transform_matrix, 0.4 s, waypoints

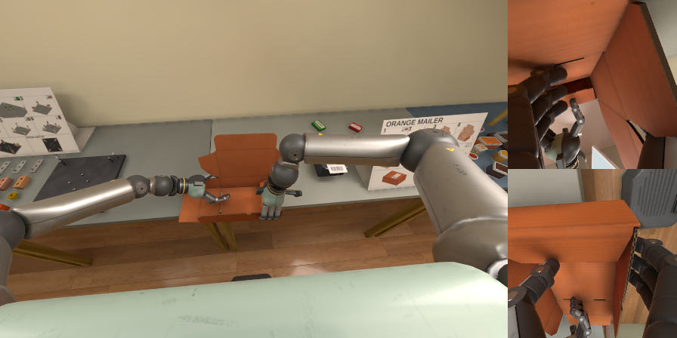R 419 -75 64, 7 15 -99, -100 3 -7, 80, tips 0 -50 145, 23 47 147, 0 48 146, -23 48 146. L 517 89 46, 17 -87 -47, 94 1 33, 59, tips 0 39 145, 23 -37 146, 0 -38 147, -23 -38 147. Base. Head -5 54. Camera 121 -4 712, 58 -5 -81, -8 -100 0
right matrix: -0.018 -0.997 0.074 0.419 -0.987 0.029 0.155 -0.075 -0.157 -0.071 -0.985 0.064; gripper: 0.080; thumb: 0.000 -0.050 0.145; index: 0.023 0.047 0.147; middle: 0.000 0.048 0.146; ring: -0.023 0.048 0.146
left matrix: 0.277 0.945 0.175 0.517 0.500 0.014 -0.866 0.089 -0.821 0.327 -0.468 0.046; gripper: 0.059; thumb: 0.000 0.039 0.145; index: 0.023 -0.037 0.146; middle: 0.000 -0.038 0.147; ring: -0.023 -0.038 0.147
base: 0.000 0.000 0.000
head: -0.080 0.948

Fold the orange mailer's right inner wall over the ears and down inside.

right matrix: -0.037 -0.999 0.039 0.420 -0.998 0.035 -0.059 -0.092 0.058 -0.041 -0.997 0.039; thumb: 0.000 -0.049 0.146; index: 0.023 0.044 0.147; middle: 0.000 0.049 0.146; ring: -0.023 0.047 0.147
left matrix: 0.285 0.939 0.190 0.513 0.517 0.017 -0.856 0.091 -0.807 0.342 -0.481 0.024; gripper: 0.058; thumb: 0.000 0.038 0.145; index: 0.023 -0.064 0.146; middle: 0.000 -0.037 0.147; ring: -0.023 -0.037 0.147
